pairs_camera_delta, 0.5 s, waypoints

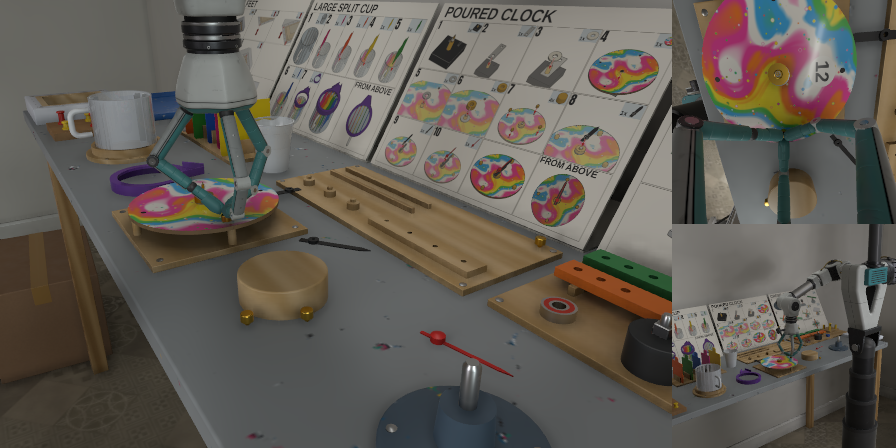R -129 5 649, 0 92 39, 100 2 -5, 2, tips 0 -8 168, 6 4 168, -6 4 168. Camera 284, 0 -92 -39

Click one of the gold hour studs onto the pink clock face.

position x=+0 y=+8 z=+4 grip=-2 thumb thumb_x=+0 thumb_y=+9 thumb_z=-4 index index_x=-9 index_y=-6 index_z=-5 middle middle_x=+9 middle_y=-6 middle_z=-5
